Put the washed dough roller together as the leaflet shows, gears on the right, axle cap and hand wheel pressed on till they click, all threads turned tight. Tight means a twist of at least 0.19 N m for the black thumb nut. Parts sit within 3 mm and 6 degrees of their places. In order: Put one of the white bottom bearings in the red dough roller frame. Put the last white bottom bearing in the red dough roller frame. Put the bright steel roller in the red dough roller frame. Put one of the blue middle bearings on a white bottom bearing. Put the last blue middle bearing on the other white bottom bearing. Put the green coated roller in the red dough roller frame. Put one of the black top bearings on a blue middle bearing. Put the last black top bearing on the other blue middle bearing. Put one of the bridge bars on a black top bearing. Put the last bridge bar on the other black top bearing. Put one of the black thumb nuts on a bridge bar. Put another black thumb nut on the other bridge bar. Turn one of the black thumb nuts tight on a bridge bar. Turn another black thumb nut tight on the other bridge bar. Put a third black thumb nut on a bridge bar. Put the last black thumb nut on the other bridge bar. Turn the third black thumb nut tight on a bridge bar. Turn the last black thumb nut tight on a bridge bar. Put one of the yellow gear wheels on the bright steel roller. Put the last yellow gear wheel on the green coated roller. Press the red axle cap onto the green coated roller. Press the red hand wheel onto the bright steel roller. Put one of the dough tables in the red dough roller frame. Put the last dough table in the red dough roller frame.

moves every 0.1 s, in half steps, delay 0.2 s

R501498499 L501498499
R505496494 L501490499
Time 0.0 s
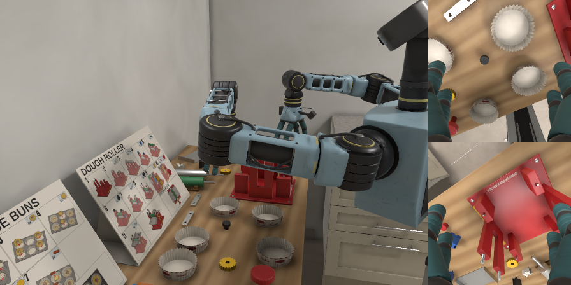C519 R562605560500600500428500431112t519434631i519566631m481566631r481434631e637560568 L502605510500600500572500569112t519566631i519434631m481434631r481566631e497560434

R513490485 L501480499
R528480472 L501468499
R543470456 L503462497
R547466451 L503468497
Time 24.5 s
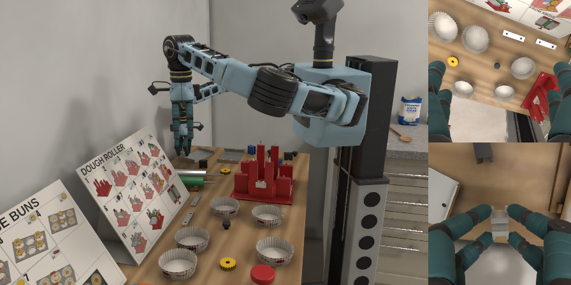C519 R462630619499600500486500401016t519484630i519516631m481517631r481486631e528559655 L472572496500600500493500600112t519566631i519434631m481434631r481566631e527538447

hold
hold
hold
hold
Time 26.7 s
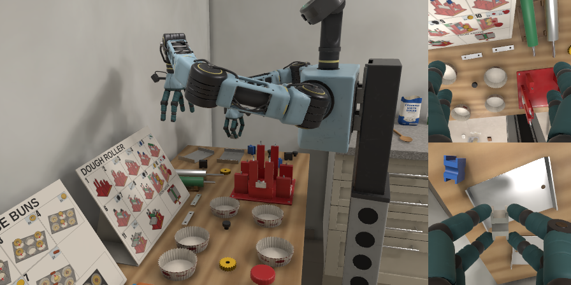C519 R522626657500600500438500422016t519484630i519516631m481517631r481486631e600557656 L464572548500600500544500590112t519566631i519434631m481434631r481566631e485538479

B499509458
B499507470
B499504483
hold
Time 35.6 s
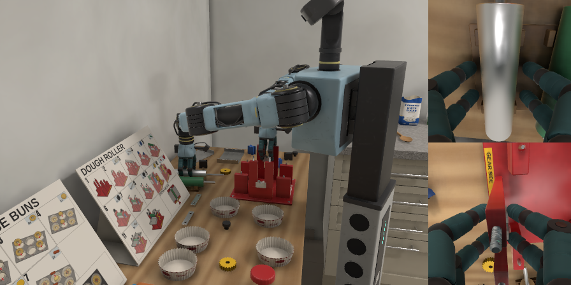C519 R545630584501600500468501405016t519484631i519515631m481517631r481486631e587560645 L465646588500600500488500401048t519532631i519468631m481468631r481532631e485571516

hold
hold
hold
Ri500496499m500496499r500504499 L501500499t500494500i500506500m500506500r500494500
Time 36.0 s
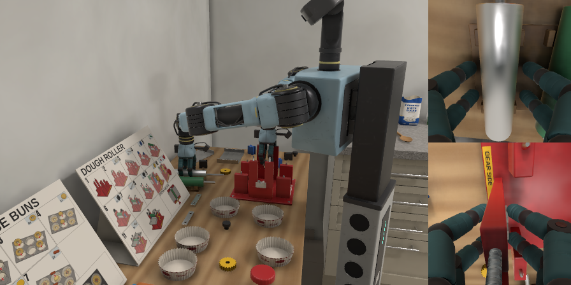C519 R545632584501600500469501405016t519484631i519515631m481517631r481486631e587562645 L465646588500600500488500401048t519532631i519468631m481468631r481532631e485571516

R501500499t500501500i500499500m500499500r500501500 Lt500497500i500504500m500504500r500496500
Rt500499500i500501500m500501500r500499500e497496497 L503500497t500487497i500520495m500520495r500480495
R501498499t500497500i500503500m500503500r500497500 L503500497t500496500i500505500m500505500r500495500
R501486499t500495500i500504500m500504500r500496500 Lt500500501i500499501m500499501r500500501
R503468497 Lt500490498i500517495m500517495r500482495
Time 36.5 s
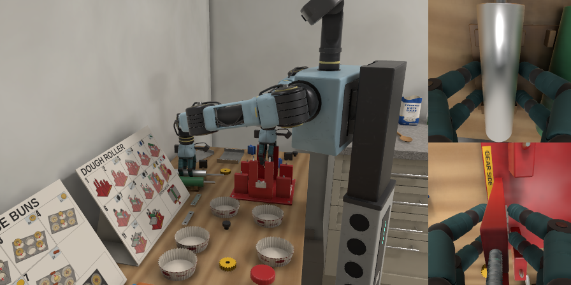C519 R544632584501600500469501405019t519482631i519517631m481518631r481484631e587561645 L465647588500600500488500401034t519525630i519475630m481475630r481525630e485571516

R501436499i500503500r500496500 Lt500477491i500536484m500536484r500465484
R501406499i500502500r500497500 L500496497t500470485i500545473m500545473r500456473
R501384499i500502500m500501500 L501486499t500472486i500543474m500543474r500457474
R501374501e510436501 L503470497t500473488i500542475r500459476
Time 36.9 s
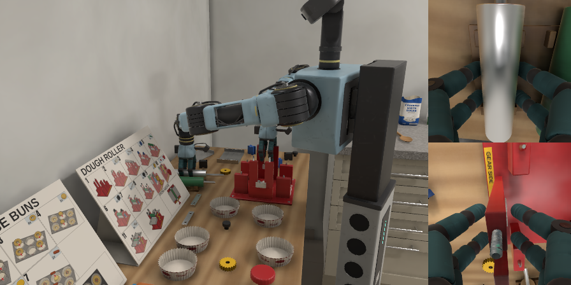C519 R544624584501600500468500405026t519478631i519520631m481521631r481480631e588557645 L465647588500600500488500401030t519523630i519477630m481476630r481523630e485571516

R501378523500504500500r500499500 L506444497500498500500t500474488
R497392551500510500500 L513420495500494500500m500542475
R492424595499518499500 L535396489500480500500
R488458632499524499500 L559376480500464500500e475442459
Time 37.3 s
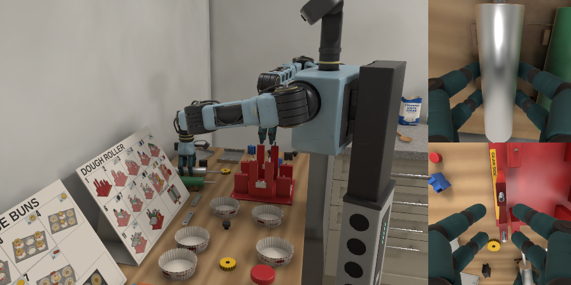C519 R544606587500600500467500406028t519478631i519522631m481522631r481478631e592548646 L465641588499600500489500401030t519522629i519477630m481476630r481522630e483569514

R486482658501528499500 L582366472500450500500e475438456
R486496666501530499500 L598364467499442499500e481438461
R486508669503532500500 L613374460499434499500e484444464
R486522669503532500500 L625388455500428497500e490450472
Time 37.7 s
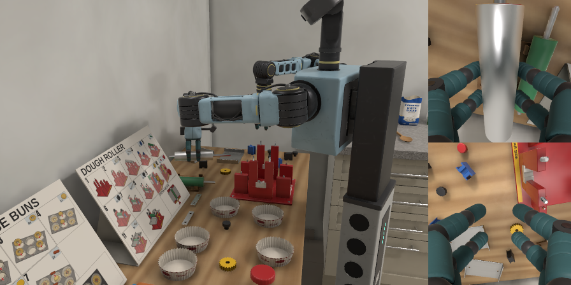C519 R542601609501600499454500411028t519478631i519522631m481522631r481478631e606548649 L476622584499600501512501401030t519522629i519477630m481476631r481522630e479560507

R486542666503532500500 L639414451500422497500e493462478
R487562659503532500500 L651438448500418497500e497474486
R488586646504530501500 L659462445499416499500e500484500
R489604634504526501500 L663480443499414499500e505486515
